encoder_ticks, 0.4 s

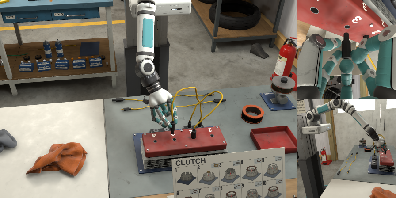R joints 10 67 71 67 30 -141, 822 -15 201, 51 38 -77, 12 86 50, 29, tips 0 -31 147, 26 -8 108, 10 12 152, 12 -17 93, -16 -7 152. Torso joints 924. Base. Camera 1893 -260 1164, -79 11 -61, 14 99 0
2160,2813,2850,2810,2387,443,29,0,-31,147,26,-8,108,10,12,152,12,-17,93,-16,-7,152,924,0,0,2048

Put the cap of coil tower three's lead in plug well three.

2163,2825,2836,2822,2404,444,15,0,-32,147,26,-8,108,-1,3,146,12,-17,93,-3,1,145,924,0,0,2048
